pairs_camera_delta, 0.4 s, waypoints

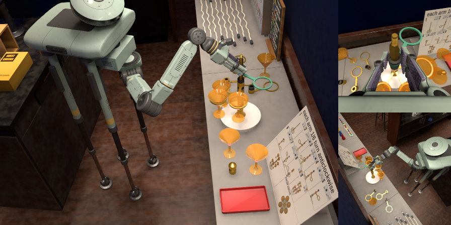R 316 -195 1612, 82 51 26, -23 71 -67, 29. Base. Camera 2209, -12 -70 -70

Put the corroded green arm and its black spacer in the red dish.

position x=-15 y=-85 z=-84 rotation rx=-0.2 ry=+0.3 rz=-0.2 grip=-29 | base forward=+0 left=+0 turn_left=+0.0
